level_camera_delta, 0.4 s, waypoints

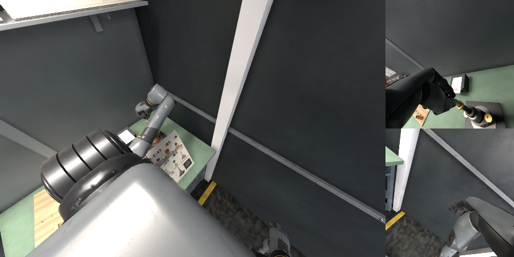R 305 711 -23, -1 100 1, 64 0 76, 96, tips 17 -13 122, 29 106 123, 6 107 125, -18 107 121. L -282 570 547, -5 100 1, 99 5 -9, 0, tips 17 -38 123, 24 -54 125, 6 -56 124, -14 -43 56. Base. Head 40 52. Camera 1654, 0 78 62, 100 0 0

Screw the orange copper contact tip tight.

R499500499500500500500t500500500i500500500m500500500r500500500 L500499498500576500499t501490497i500505498m500504498r500500500 B500500500
